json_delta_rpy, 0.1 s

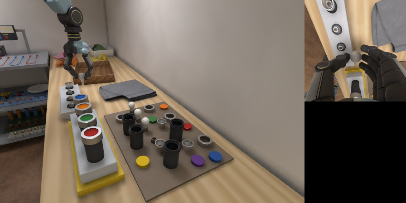R 703 -86 979, 0 0 -100, 38 -93 0, 31, tips 0 -27 176, 30 23 178, 0 28 179, -30 23 178. Camera -123 -554 1279, 88 9 -46, 11 -99 2

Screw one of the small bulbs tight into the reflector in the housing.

{"arm": {"position": {"x": 15.2, "y": 23.0, "z": -2.9}, "rotation": {"roll": 0.0, "pitch": -0.1, "yaw": 4.0}, "grip": 0.11, "thumb": {"thumb_x": 0.0, "thumb_y": -1.0, "thumb_z": 0.5}}}
